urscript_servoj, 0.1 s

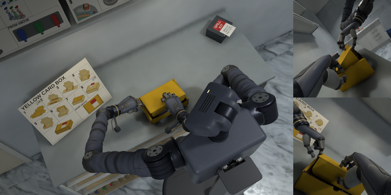R joints 54 13 -113 116 -20 -105 109, 405 34 964, 51 8 -86, 86 1 51, 34, tips 15 26 124, 21 70 125, 4 81 125, -12 75 122, -27 74 109. L joints 47 50 -78 77 -28 54 71, 470 155 923, 1 -55 -84, -3 83 -55, 0, tips 16 -37 122, 16 -61 125, 6 -43 69, -10 -41 61, -21 -40 55. Torso joints 829. Base. Camera -202 301 2530, 40 -11 -91, -45 -89 -9
servoj([0.9436, 0.2283, -1.9681, 2.0329, -0.3513, -1.8327, 1.8992]) # right
rq_move(164) # right
set_thumb([0.015, 0.026, 0.124]) # right
set_index([0.021, 0.070, 0.125]) # right
set_middle([0.004, 0.081, 0.125]) # right
set_ring([-0.012, 0.075, 0.122]) # right
set_little([-0.027, 0.074, 0.109]) # right
servoj([0.8119, 0.8810, -1.3693, 1.3472, -0.4884, 0.9441, 1.2312]) # left
rq_move(254) # left
set_thumb([0.016, -0.037, 0.122]) # left
set_index([0.016, -0.061, 0.125]) # left
set_middle([0.006, -0.043, 0.069]) # left
set_ring([-0.010, -0.041, 0.061]) # left
set_little([-0.021, -0.040, 0.055]) # left
set_torso([0.829])
set_base([0.000, 0.000, 0.0000])

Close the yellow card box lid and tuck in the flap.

servoj([0.9120, 0.2227, -1.9896, 1.9946, -0.4179, -1.8301, 1.9078]) # right
rq_move(203) # right
set_thumb([0.016, 0.032, 0.123]) # right
set_index([0.021, 0.067, 0.125]) # right
set_ring([-0.012, 0.076, 0.122]) # right
set_little([-0.027, 0.075, 0.109]) # right
servoj([0.8121, 0.8773, -1.3730, 1.3420, -0.4930, 0.9435, 1.2322]) # left
rq_move(255) # left
set_index([0.016, -0.058, 0.124]) # left
